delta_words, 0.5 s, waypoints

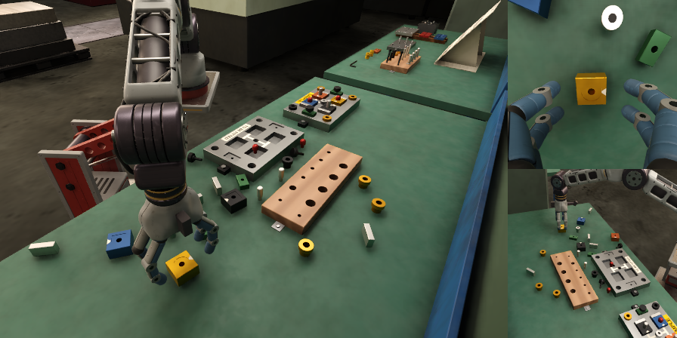R -122 448 328, 0 100 1, 76 -1 65, 77, tips 18 -46 147, 18 46 147, -18 46 147, -18 -46 147. Base. Camera 503, 1 61 79, 100 -2 0

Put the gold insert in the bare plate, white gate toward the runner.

R left 1 down 24 close 35t500515500i500483500m500483500r500517500 B500500500
